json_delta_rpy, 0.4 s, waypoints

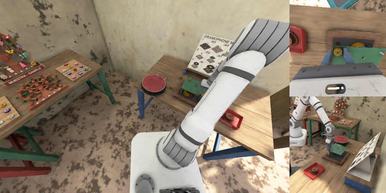R 441 -328 131, 0 0 -100, 47 88 0, 37. Base. Camera -4 147 741, 58 -2 -81, -4 -100 0

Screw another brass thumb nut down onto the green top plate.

{"arm": {"position": {"x": 13.9, "y": 3.0, "z": 26.2}, "rotation": {"roll": 0.0, "pitch": 0.0, "yaw": 8.2}, "grip": 0.39}, "base": {"forward": 0.3, "left": 0.0, "turn_left": 0.0}}
